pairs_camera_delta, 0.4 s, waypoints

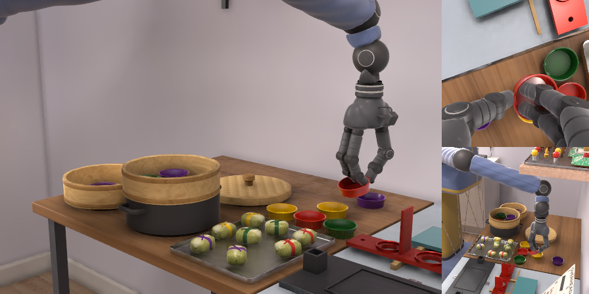R 325 63 1349, 1 97 23, -92 10 -37, 4, tips 0 -12 175, 15 14 178, -15 15 177. Base. Camera 471, -1 -98 -22

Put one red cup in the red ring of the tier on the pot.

position x=-130 y=-61 z=-7 rotation rx=-0.5 ry=-14.9 rz=-3.0 grip=-4 thumb thumb_x=+0 thumb_y=+9 thumb_z=-4 index index_x=+0 index_y=-8 index_z=-3 middle middle_x=+0 middle_y=-7 middle_z=-3 | base forward=+0 left=+0 turn_left=+0.0
